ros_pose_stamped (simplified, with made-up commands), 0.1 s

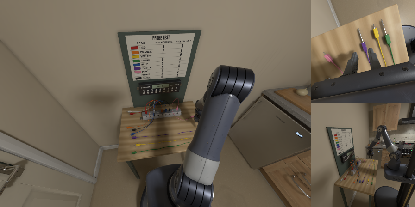R 409 -252 941, -2 -24 -97, -100 4 1, 28. Base. Head -8 45. Camera 21 142 1609, 70 -10 -71, -14 -99 0
pose: {position: {x: 0.4093, y: -0.2522, z: 0.9413}, orientation: {x: 0.687, y: -0.717, z: 0.081, w: 0.091}}
gripper: {position: 0.0278}
base: {forward: 0.0000, left: 0.0000, turn_left: 0.000}
head: {pan: -0.138, tilt: 0.786}

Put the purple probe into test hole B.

pose: {position: {x: 0.4062, y: -0.2571, z: 0.9185}, orientation: {x: 0.692, y: -0.704, z: 0.107, w: 0.115}}
head: {pan: -0.137, tilt: 0.787}
